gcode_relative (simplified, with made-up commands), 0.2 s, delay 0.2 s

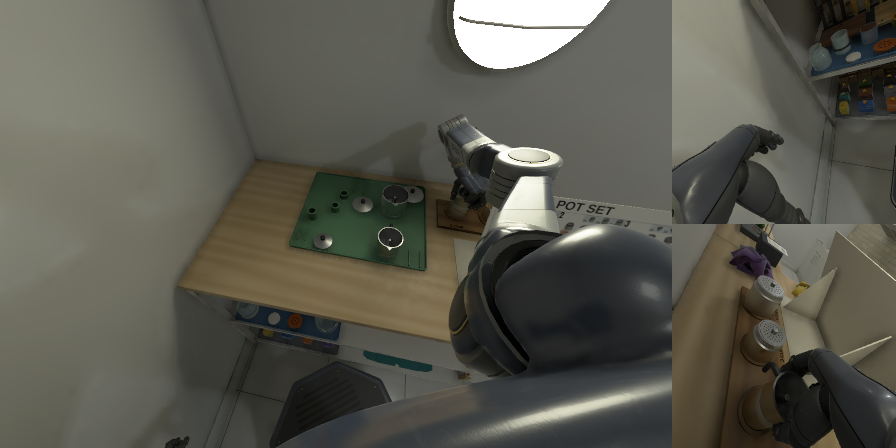R 413 -632 882, -1 0 -100, -92 -40 1, 44, tips 5 15 123, 26 73 125, 6 74 125, -10 44 56, -22 42 51. L 139 364 601, 0 -1 -100, -100 -10 0, 96, tips 15 12 123, 21 -106 124, 4 -106 125, -13 -107 122, -28 -104 102. Base. Camera 97 -29 1459, 55 -25 -80, -41 -91 0

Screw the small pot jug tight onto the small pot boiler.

T1 G91 G1 X-0.1 Y0.5 Z0.0 A0.0 B0.0 C0.0 S29.2
T1 M100 (thumb) -3.1 -4.9 2.3
T1 M100 (index) 1.3 2.7 0.9
T1 M100 (middle) 0.6 2.7 0.9
